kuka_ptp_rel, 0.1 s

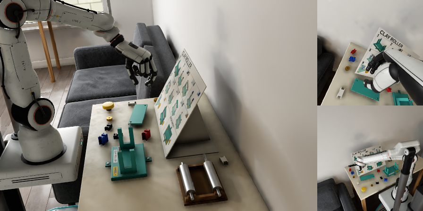R joints -45 -7 121 -59 64 67, 469 257 145, 0 -1 -100, 95 -30 1, 31, tips 22 40 176, 34 93 178, 9 92 178, -14 57 94, -31 55 85. Torso joints 394. Base. Camera 436 -1157 730, 6 89 -45, 99 -11 -8

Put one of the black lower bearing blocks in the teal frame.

GRIP(31.4)
SET_base({forward -18.9, left -14.9, turn_left 0.00})
